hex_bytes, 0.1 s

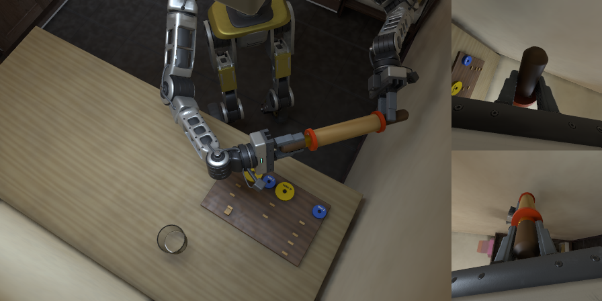R 153 866 343, 96 5 28, 6 92 -38, 30. L 389 877 413, -9 14 -99, 10 -98 -15, 30. Base. Camera 1139, -3 94 35, 100 4 0

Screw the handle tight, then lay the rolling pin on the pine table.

8008008007F8809A75C0D800800800800800800FFD800800800
